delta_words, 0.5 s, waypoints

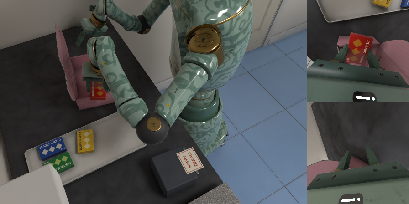R -308 813 914, -57 80 -17, 63 56 54, 46. L -202 772 625, -22 97 6, -97 -21 -13, 55. Base. Camera 880, 0 81 59, 100 0 0

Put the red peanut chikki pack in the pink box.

R away 1 tipaway 0 L left 28 down 8 away 55 tipaway 1 ccw 9 tipright 5 close 1 B500500500
